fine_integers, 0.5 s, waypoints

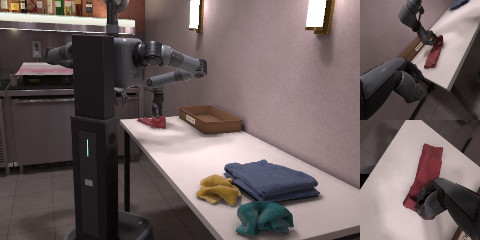R 367 -105 867, -56 -46 -68, 53 43 -73, 2, tips 17 38 122, 24 56 123, 6 56 124, -13 51 121. L 453 229 904, 6 -19 -98, -28 94 -20, 28, tips 17 -25 124, 26 -69 125, 6 -69 124, -15 -69 121. Base. Camera -1388 -1015 1367, 89 38 -25, 40 -91 4
36730,-10511,86710,-11131,-23568,10218,226,1689,3751,12229,2435,5620,12347,560,5634,12433,-1297,5147,12066,45332,22862,90362,-4426,30616,-3148,2775,1683,-2466,12352,2551,-6890,12463,560,-6893,12446,-1457,-6917,12092,0,0,0

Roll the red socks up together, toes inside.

36069,-10920,89557,-12292,-25406,6961,0,1882,4899,11811,2347,4968,12100,560,5139,12238,-1305,5133,12064,45315,22852,90381,-4426,30612,-3140,2784,1694,-2489,12359,2510,-6862,12497,560,-6870,12459,-1418,-6886,12087,0,0,1
